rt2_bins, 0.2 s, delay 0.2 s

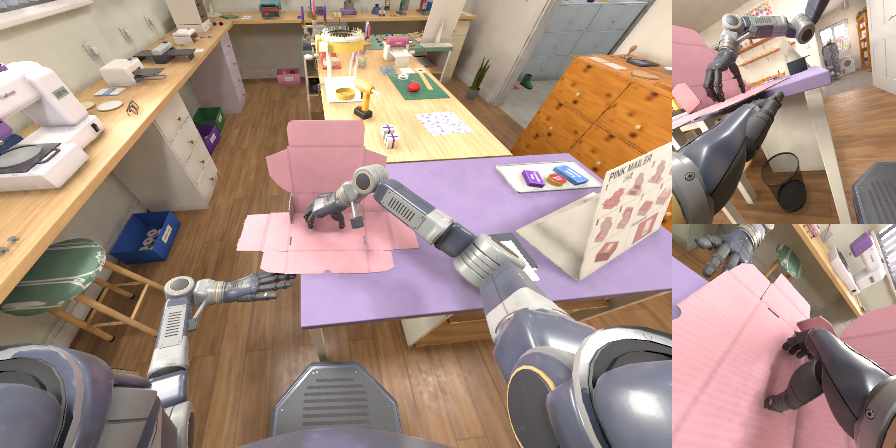R 549 18 817, 15 0 -99, 9 100 1, 82, tips 15 -2 124, 21 96 126, 4 95 125, -12 95 122, -28 96 107. L 341 179 712, -14 -62 -77, -38 75 -54, 27, tips 54 -104 74, 26 -141 101, 5 -153 102, -17 -145 98, -39 -120 89. Base. Head -2 51. Camera 105 -1 1376, 62 -2 -78, -3 -100 0

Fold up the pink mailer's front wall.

0 128 128 128 128 128 128 78 128 128 128 128 128 128 128 128 128 128 128 128 128 128 128 127 123 143 130 125 134 178 128 128 128 128 128 128 128 128 128 128 128 128 128 128 128 128 128 128 128 128
